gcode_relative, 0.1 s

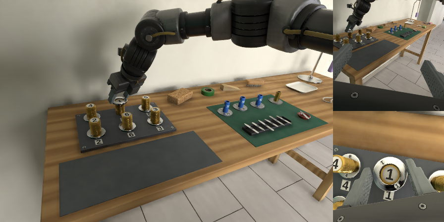R 718 -560 74, 51 -21 -83, -39 -92 0, 54. L 547 79 242, -17 -98 -7, -98 18 -11, 110. Camera 369 -23 394, 26 -82 -51, -94 -34 6

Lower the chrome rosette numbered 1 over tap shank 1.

T1 G91 G1 X0.3 Y-0.3 Z-1.1 A0.0 B0.0 C0.0 S44.6
